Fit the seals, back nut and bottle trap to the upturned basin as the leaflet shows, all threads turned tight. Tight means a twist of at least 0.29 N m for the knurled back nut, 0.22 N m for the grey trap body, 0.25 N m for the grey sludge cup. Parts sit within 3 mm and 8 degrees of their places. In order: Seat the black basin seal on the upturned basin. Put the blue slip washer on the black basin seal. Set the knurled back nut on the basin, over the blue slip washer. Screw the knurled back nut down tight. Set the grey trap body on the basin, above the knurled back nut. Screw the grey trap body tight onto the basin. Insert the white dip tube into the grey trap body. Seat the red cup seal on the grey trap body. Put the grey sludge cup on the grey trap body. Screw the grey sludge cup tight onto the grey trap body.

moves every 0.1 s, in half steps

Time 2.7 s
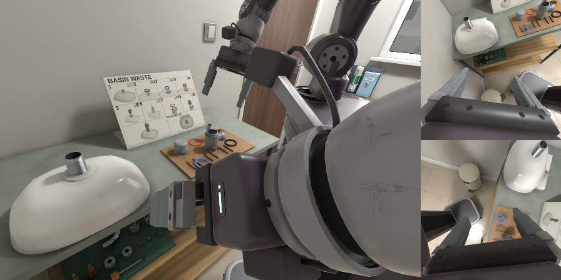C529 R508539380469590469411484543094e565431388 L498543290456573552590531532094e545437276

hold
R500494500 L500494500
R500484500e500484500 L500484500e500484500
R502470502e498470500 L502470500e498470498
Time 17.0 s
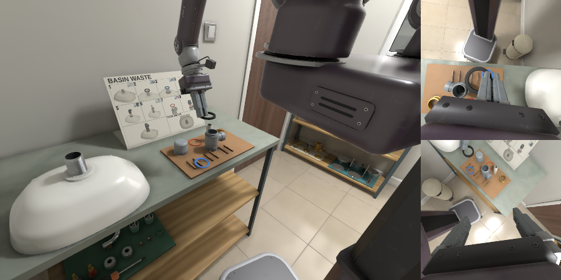C529 R582509424458590511493484598094e617401379 L496561399527587458416500446007e498452392

L458488464500546500500
L450488461500554500500
L450490461498554502500
L448490461498554502500
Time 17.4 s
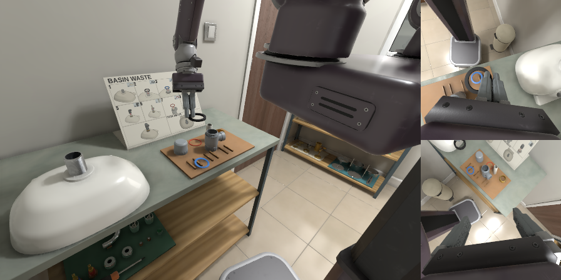C529 R582509423458590511493484598094e617401379 L485559391509587451402500482007e498449390

L448492461500556502500
L446492463500556502500
L448492465498556502500
L448494465498556502500
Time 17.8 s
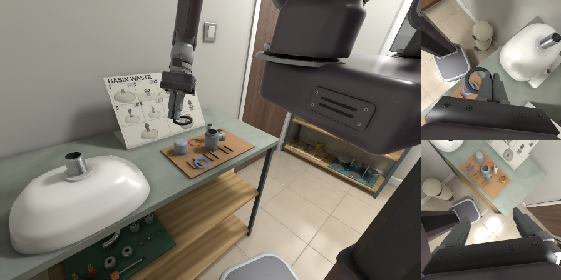C529 R582509424458590511493484599094e617401379 L474558383489587451403500523007e497446386

L446494467500554502500
L446496467500554502500
L448496467500554502500
L448498469500554502500
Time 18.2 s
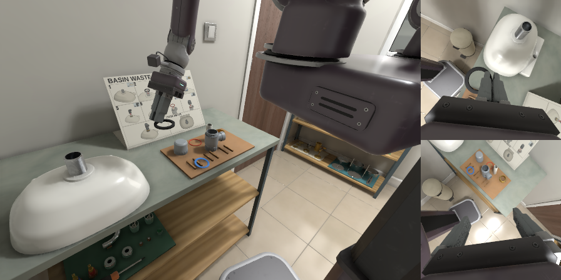C529 R582509424458590511493484599094e617401379 L462557376470587460420500559007e495443381

L444498467500552500500
L431500458500536500500
L419502449500516502500
L409506445
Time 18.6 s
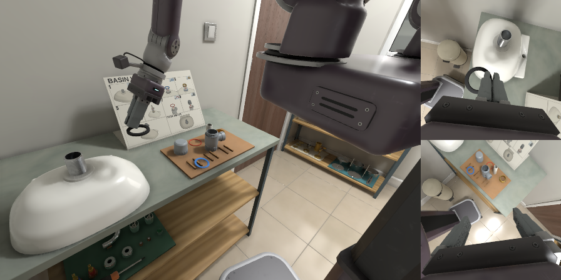C529 R582509423457590511493484598094e617401379 L446558367463587467434500575007e488443371

L405510445
L405512447
L405516453
L406520461
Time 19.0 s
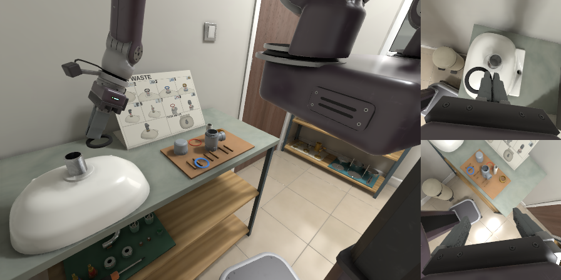C529 R582509423458590511493484598094e617401379 L425562357463587467434500575007e475448363

L412522471
L427522480500502502500
L443520489
L470510496
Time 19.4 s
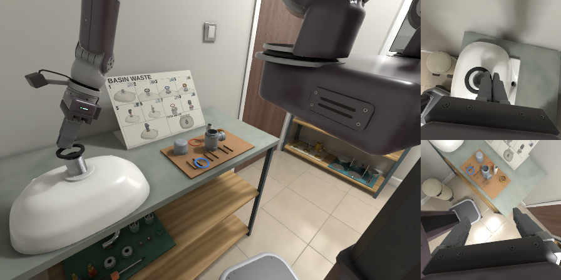C529 R582509423458590511493484598094e617401379 L410567353463587467435501576007e467457359

hold
hold
hold
hold
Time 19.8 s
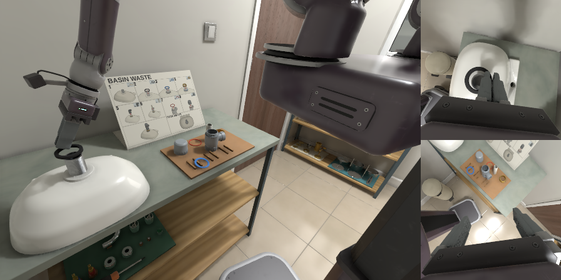C529 R582509423458590511493484598094e617401379 L410567353462587468435500576007e466458358

hold
L502498500
hold
hold
L504504504
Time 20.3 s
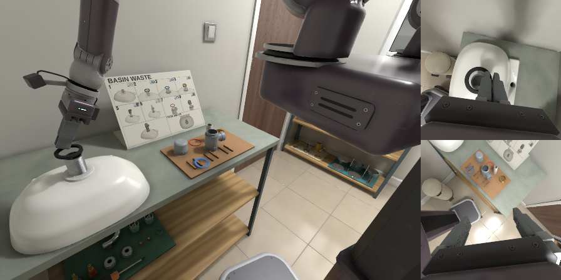C529 R582509423458590511493484598094e617401379 L410567354462587468435500576007e466458358

L506508506
L504506504
hold
hold
hold
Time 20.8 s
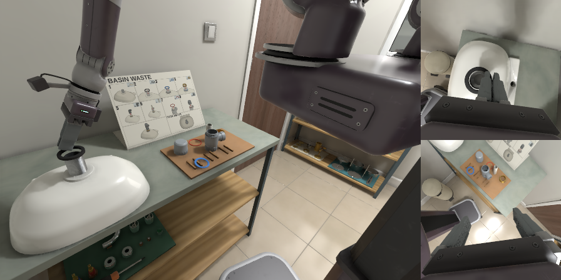C529 R582509423458590511493484598094e617401379 L410569355462587468435500576007e466460359

hold
hold
L504496498
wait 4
L504498500
L504500500
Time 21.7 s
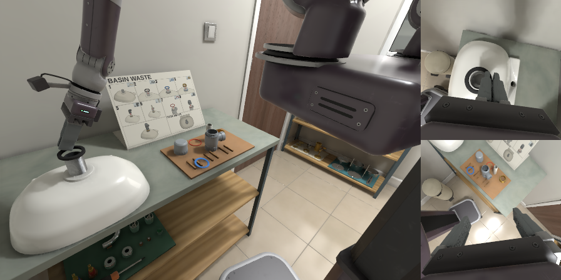C529 R582509423458590511493484598094e617401379 L411569354462587468435500576007e466459359

L502504500
L502506500
L502506500
L504508500
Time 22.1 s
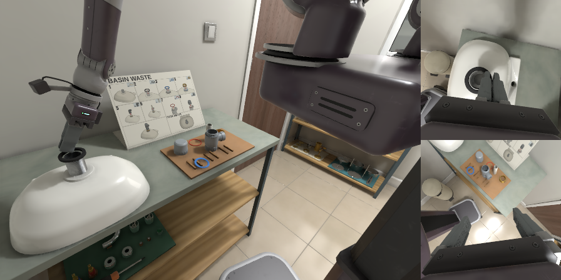C529 R582509423458590511493484598094e617401379 L410570355462587467435500576007e466461359

L504508498
L504498498
hold
L500498500
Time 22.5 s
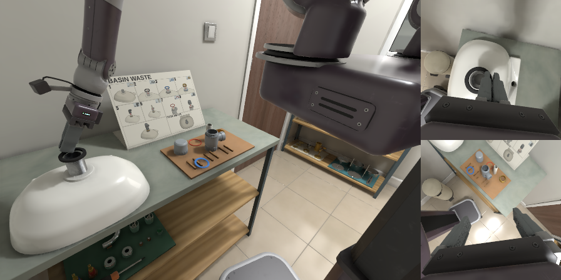C529 R582509423458590511493484598094e617401379 L411570354462587468435500576007e466461359

hold
hold
hold
L502498498500500500510
L502498498500500500509
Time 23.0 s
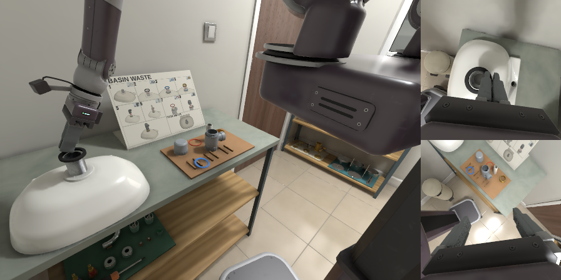C529 R582509423458590511493484598094e617401379 L411570355462587468435500576009e466461359

hold
hold
hold
hold
L502490500
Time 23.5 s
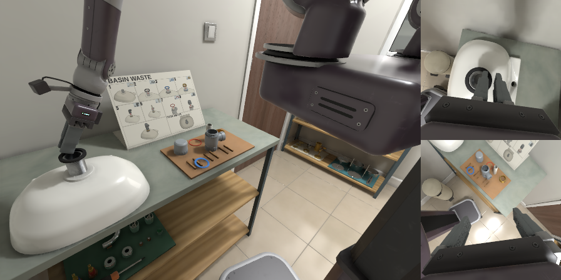C529 R582509423458590511493484598094e617401379 L411570354462587468435500576016e466461359

L502482500
L504482500502496498500
L504486498506492494500
L508494492513484487500
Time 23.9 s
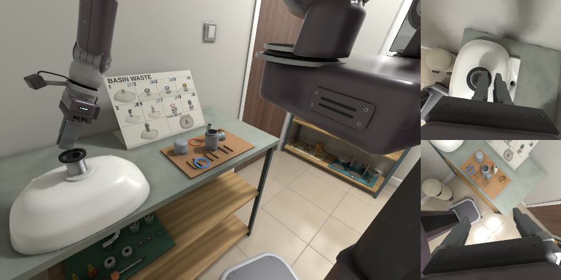C529 R582509424458590511493484598094e617401379 L411567354467589469432500573016e466458359

L511500487523476479531
L517504485529472474500
L521502485531470476500
L523502487531470478500
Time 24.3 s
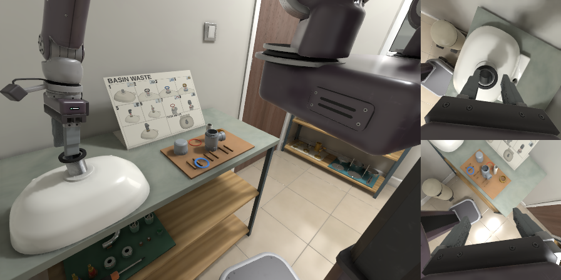C529 R582509423458590511493484598094e617401379 L414568352488598483418500557047e461456352

L522502491529472480500
L516500497525476485500
L508500502522482491500
hold
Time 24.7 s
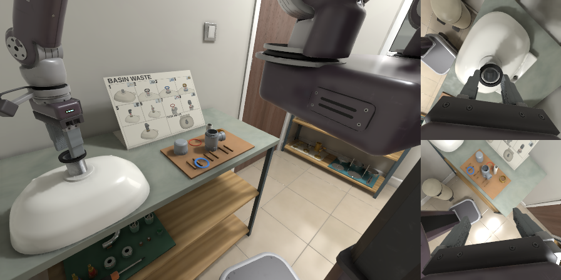C529 R582509423458590511493484598094e617401379 L416569351499600500410499543047e459456344

L502498500504498498500
hold
hold
hold
L502502496
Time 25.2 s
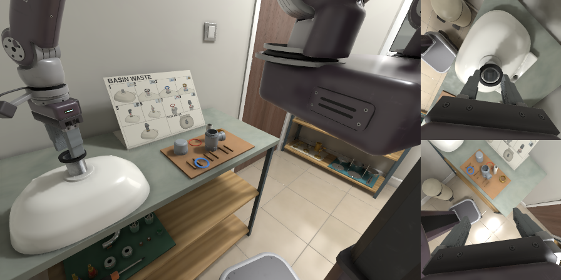C529 R582509423458590511493484598094e617401379 L416569351500600500410500543047e458456344

L502506494
L504508496
L502508498
L502508500
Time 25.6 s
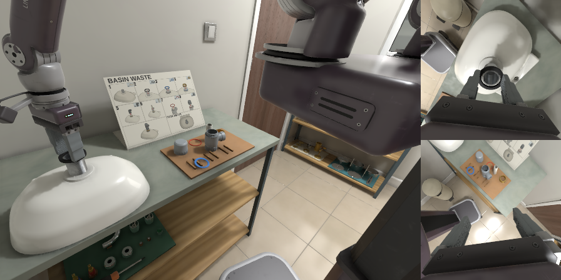C529 R582509423458590511493484598094e617401379 L416571351500600500410500543047e458458343

L502508500
L502514500
L502518500
L502522500
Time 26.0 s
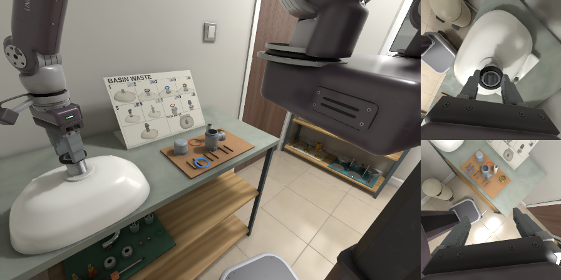C529 R583509423457590511493484598094e617401379 L416572351500600500410500543047e458459343

L502522500
L502520500
L502520500
L502520500
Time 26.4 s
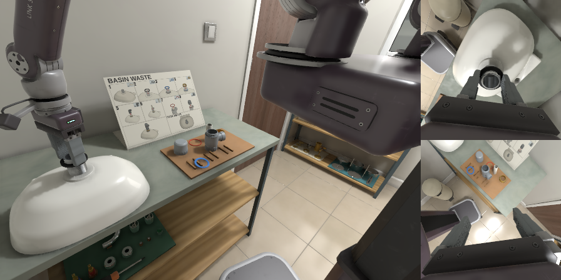C529 R583509423458590511493484598094e617401379 L416575351500600500410500543047e457461343

L502520500
L502520500
L502522500
L502522500
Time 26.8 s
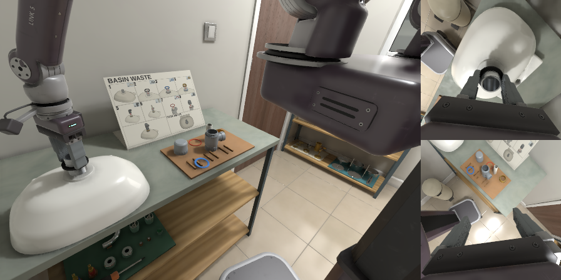C529 R582509423458590511493484598094e617401379 L416577351500600500410500543047e457463344

L502520500
L502520500
L502520500
L502520500
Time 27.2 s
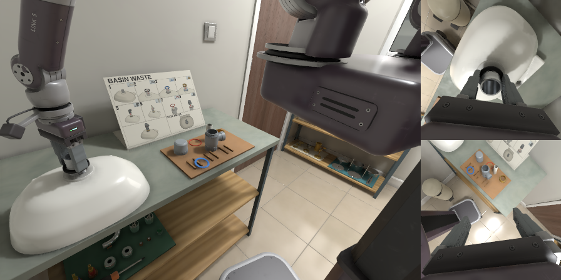C529 R582509423458590511493484598094e617401379 L416579351500600500410500543047e456465344

L502522500
L502522500
L502520500
hold
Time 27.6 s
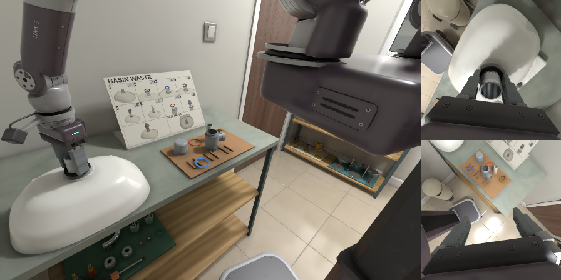C529 R582509423458590511493484598094e617401379 L416582351500600500410500543047e456468344

hold
L502510500
hold
L502504500500498500523
L502482500
L502454500
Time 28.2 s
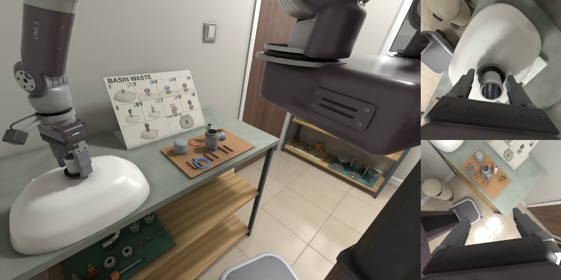C529 R582509423458590511493484598094e617401379 L416581351500600500409500542070e456467344

L502430500
L508426502498502500500
L527438510494512502500
L547456523488520507500
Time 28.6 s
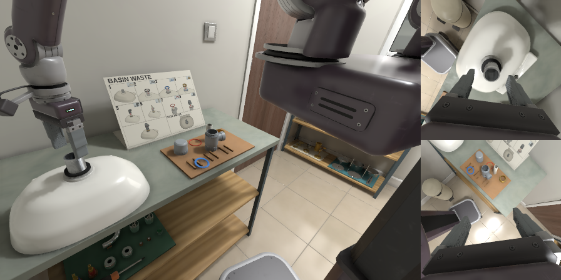C529 R582509423458590511493484598094e617401379 L418567352499600499411500545070e460453345

L568484536484526509500
L583510545484530509500
L587524549484530509500
L587530547485530511500
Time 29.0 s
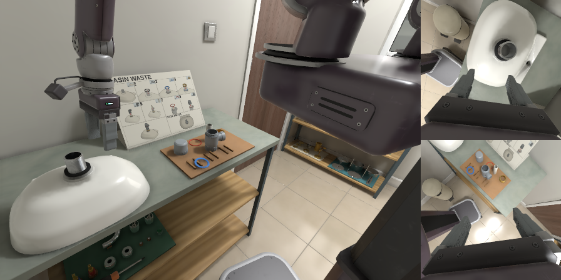C529 R582509423458590511493484598094e617401379 L434568361490599488422500563070e468447357

L587534547487532513500
L587536547487532513500
L587540545487530515500
L585540543489530515500
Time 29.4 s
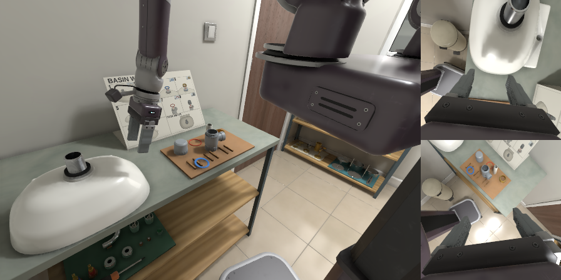C529 R582509423458590511493484598094e617401379 L452576371476595481440500580070e484455369

L585540545491530515500
L583542545491530517500
L583542545493530516500
L581542547493530516500
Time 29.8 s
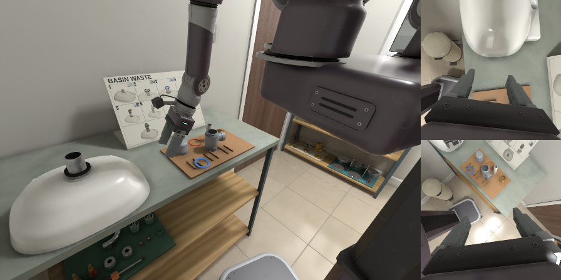C529 R582509424458590511493484598094e617401379 L470585382459590482460500591070e503466378

L581542547495532516500
L583542547495532518500
L579540546497530518500
L575538544497528516500
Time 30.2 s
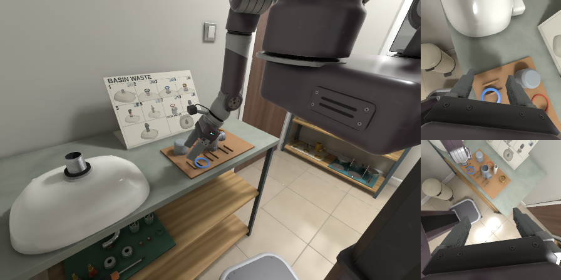C529 R582509424458590511493484598094e617401379 L487594392444582490482500598070e522478385

L560528537499522512500
L544520526500516508500
L523510511500508504500
hold
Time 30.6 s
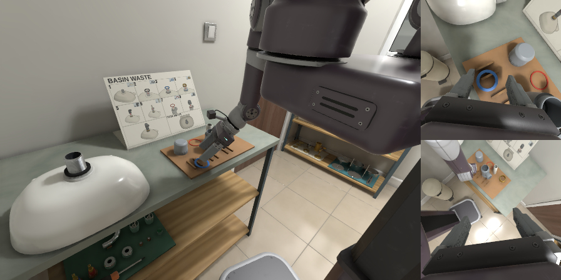C529 R583509424458590511493484598094e617401379 L497598399437577497494500600070e534485388

hold
hold
L500500498
hold
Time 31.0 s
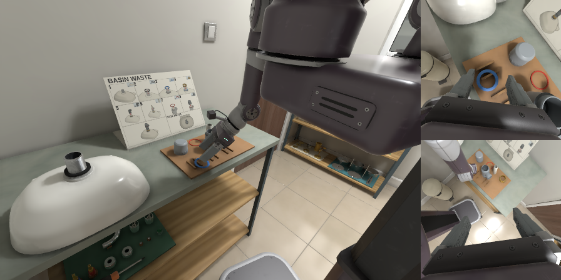C529 R582509424458590511493484598094e617401379 L497598399437578496494500600070e534485388

L498502498500508500500
L494506498500520500500
L492512496500526498500
L492516496500526498500
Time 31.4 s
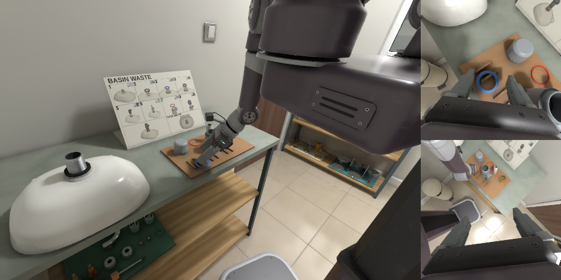C529 R582509424458590511493484599094e617401379 L496600398438578505509501600070e532487385

L494522494500520500500
L496528496e496526502
L498524498
hold
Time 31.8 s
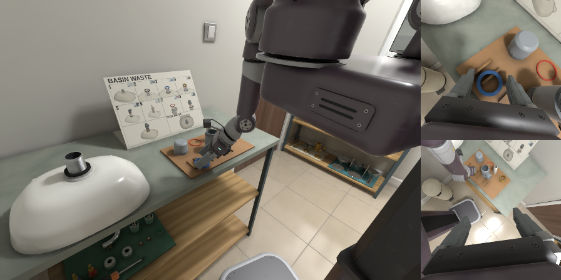C529 R582509424458590511493484599094e617401379 L495606398438578509515501599070e531492385

hold
hold
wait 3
L498500498
hold
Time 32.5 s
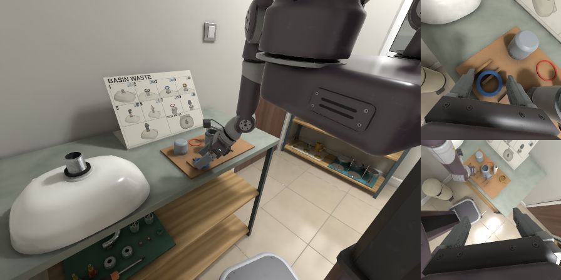C529 R582509424458590511493484599094e617401379 L494606398438578509515500599070e531492385

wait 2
L500500498
L500504500
L500506500
L500504498
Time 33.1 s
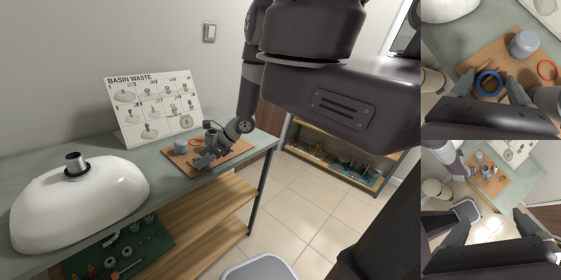C529 R582509424458590511493484598094e617401379 L494607398438578509515501599070e531493385

L500504498
L502506498
hold
L500498498
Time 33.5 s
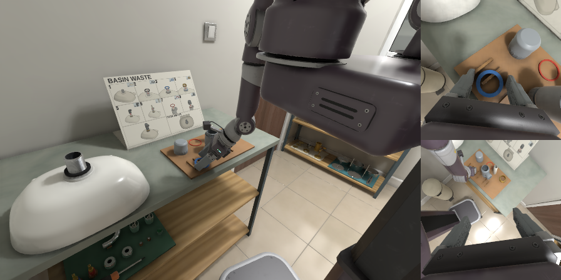C529 R582509423458590511493484598094e617401379 L494607398438578509515501599070e531494385

hold
hold
hold
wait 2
L500500498500500500479
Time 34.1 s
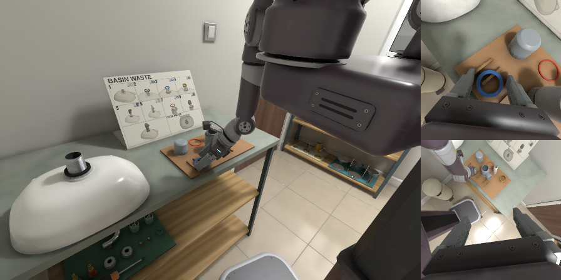C529 R582509424458590511493484598094e617401379 L494607398438578509515500599070e531493385

hold
hold
hold
hold
hold
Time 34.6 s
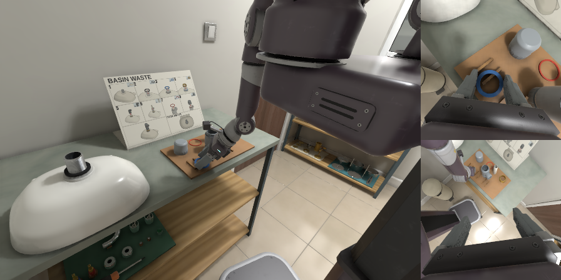C529 R582509424458590511493484598094e617401379 L494607398438578509515501599057e531494385

L500486498
L498470498
L490452493500498498500
L475442481500494498500
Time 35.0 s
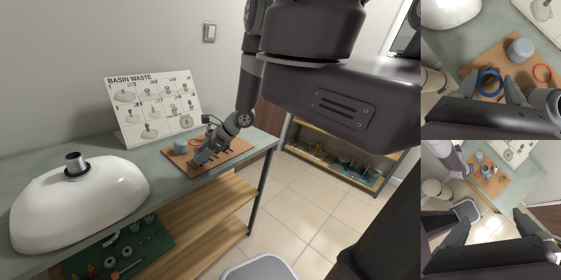C529 R582509424458590511493484599094e617401379 L493600397439579509514500599057e530487384

Re500500498 L454436469500492498500e456432499
L433436458498490498500e436432500
Re498496504 L421440452498488496500e425436486
L417446451498488498500
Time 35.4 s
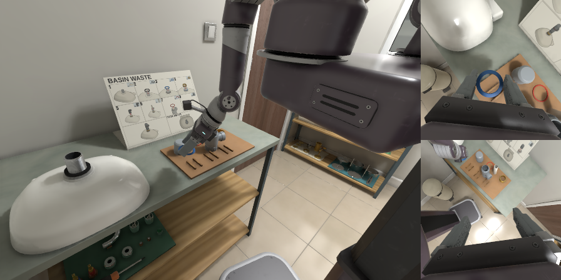C529 R582509424457590511493485599094e617400380 L479587389441581504507500600057e517472382

L417452449498488498500
L415454447498488498500
L413458445498490498500
L415462445498490498500
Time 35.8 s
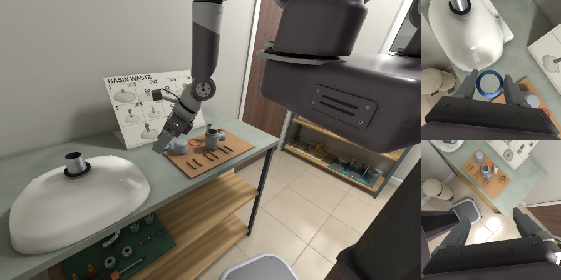C529 R582509423457590511493484599094e617401379 L460578378444583499500501600057e502463372

L411464445498488496500
L411466445498488496500
L411468445498488498500
L411470445498490498500
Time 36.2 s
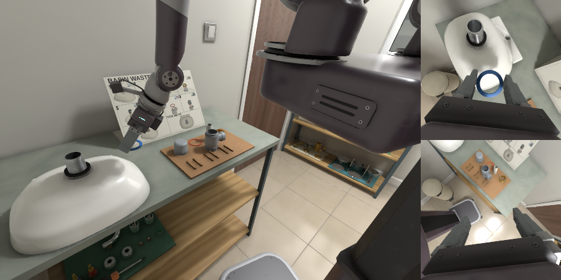C529 R582509423458590511493484598094e617401379 L441571366447584494492502600057e490456361

L409472445498490496500
L409476445498488496500
L413482447498490498500
L419488451498490498500
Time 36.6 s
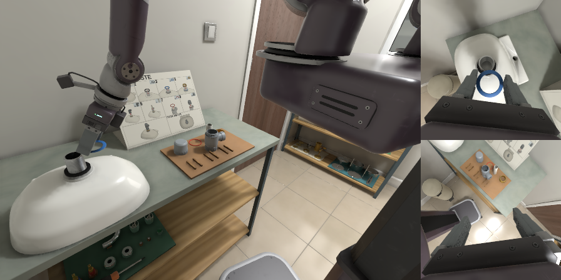C529 R582509423458590511493484598094e617400379 L422567355450586489485504599057e478454353

L436494460500492498500
L454498471500494498500
L477498483
L494498494
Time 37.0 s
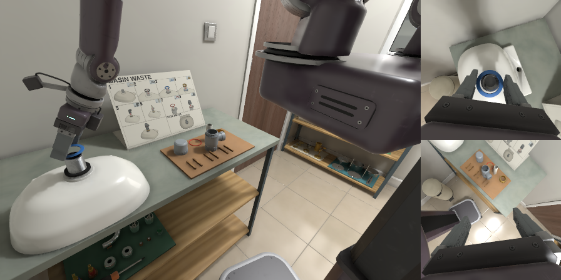C529 R582509423458590511493484598094e617400379 L413567350452587487481504598057e471455349

hold
hold
hold
hold
hold
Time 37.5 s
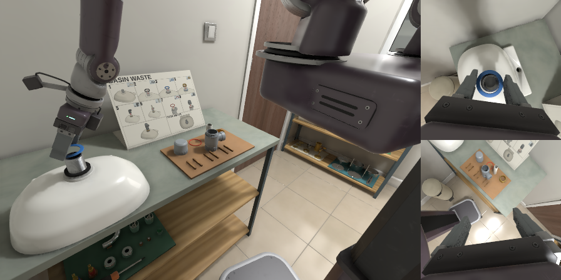C529 R582509423458590511493484598094e617400379 L413567350452587487481504598057e471455349

L504496502
hold
hold
hold
L502508500
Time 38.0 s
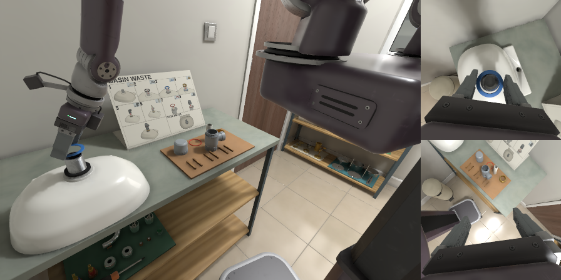C529 R582509423458590511493484598094e617400379 L414567350452587487481504598057e471455349

L500514502
L502510504
L502502502
hold
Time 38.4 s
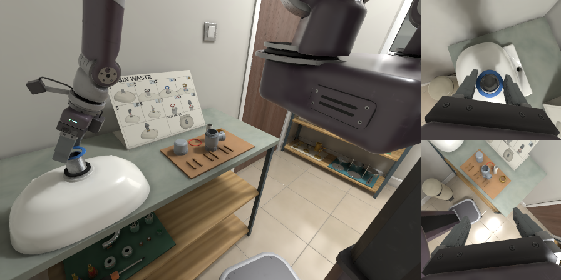C529 R582509423458590511493484598094e617400379 L413570351452587487481504598057e471457350

hold
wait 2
L500498500
L500502500
L502506500
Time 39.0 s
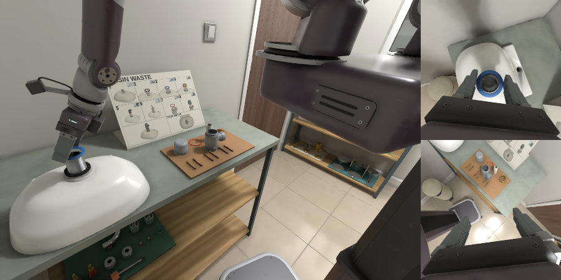C529 R582509423458590511493484598094e617400379 L413570351452587487481504598057e470457350

L502508500
L502508500
L502506500
L502506500
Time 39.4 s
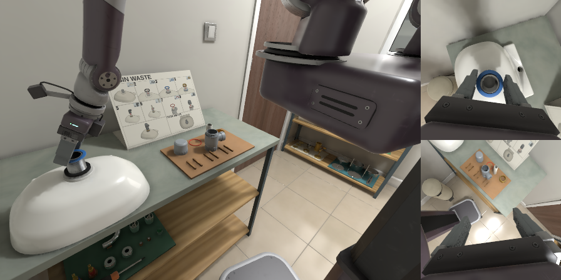C529 R582509423458590511493484598094e617400379 L413572351452587487481504598057e470459350

L502508500
L504508500
L504508498
L502508498
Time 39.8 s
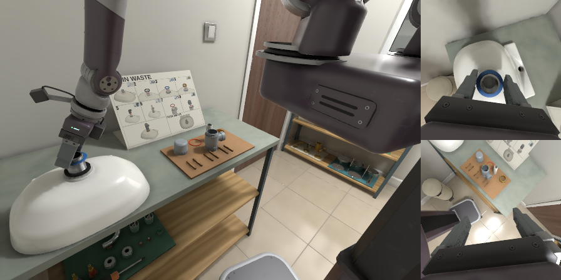C529 R582509423458590511493484598094e617400379 L413574351452587487481504598057e470462350

L502508500
L502508500
L502508500
L502508500
